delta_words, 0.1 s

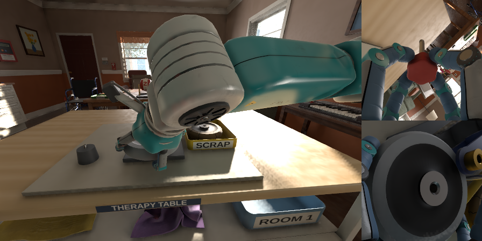R -66 146 267, -35 65 67, 89 1 45, 120, tips 0 -62 126, 82 0 117, 0 71 122, -50 0 123. L -449 -25 244, -28 68 68, -96 -17 -23, 27, tips 0 20 123, 20 0 123, 0 -21 122, -21 0 122. Camera 234, 0 35 94, 100 0 0

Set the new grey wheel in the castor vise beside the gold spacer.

R left 1 up 2 away 12 tipaway 0 close 15t500518502i500500500m500479505r500500500 L right 0 close 15t500485493i479504489m498521489r522504488
